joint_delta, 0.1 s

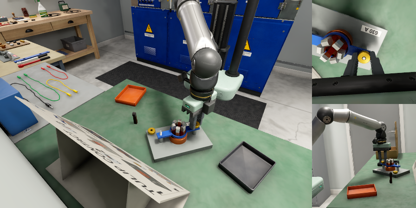R joints 11 42 48 84 -32 69 -34, 585 192 75, 0 0 -100, -97 26 0, 25. Torso joints 441. Camera 993 332 486, -63 -48 -62, -59 80 -2

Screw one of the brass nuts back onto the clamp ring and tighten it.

R470484448496538493738475
